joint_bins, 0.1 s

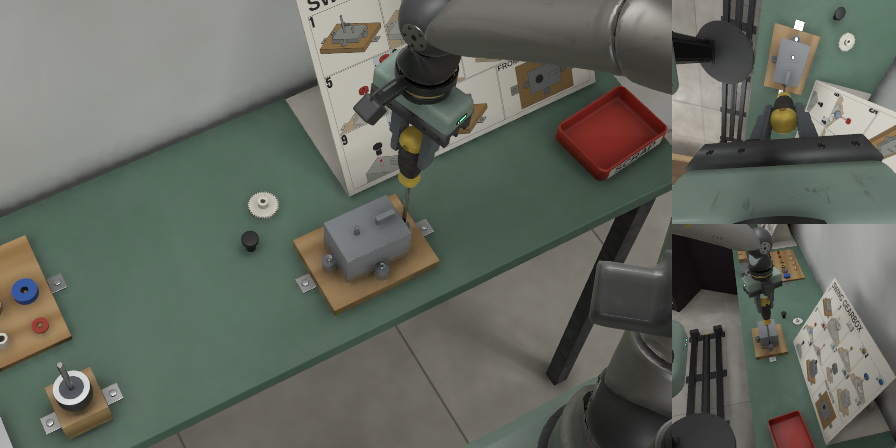R joints 53 20 66 116 -18 58 92, 450 32 221, -2 6 -100, 94 33 0, 31. Torso joints 505. Camera -165 480 1331, 44 -25 -86, -47 -88 1

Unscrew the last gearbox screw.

121 122 118 130 134 124 159 58 128
